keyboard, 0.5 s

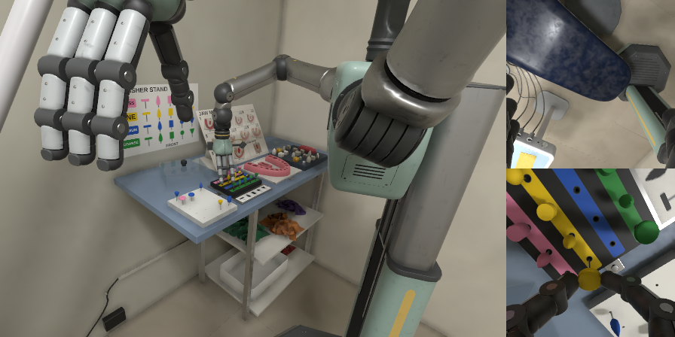R -95 442 987, 3 100 -6, 33 -7 -94, 17, tips 0 -19 145, 23 84 143, 0 16 146, -23 87 141. L -96 63 248, 0 100 0, 25 0 97, 126, tips 0 76 145, 23 -74 147, 0 -74 147, -23 -74 147. Base. Camera 520, 3 39 92, 100 -7 0

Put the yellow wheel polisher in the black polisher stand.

R> f5 s1 x15
